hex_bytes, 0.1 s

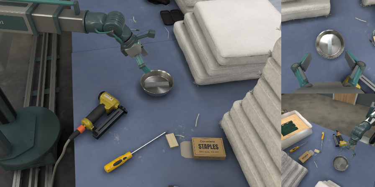R 27 689 770, 53 85 3, 7 0 -100, 96. Camera 834, 0 75 66, 100 0 0

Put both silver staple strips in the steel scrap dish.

done
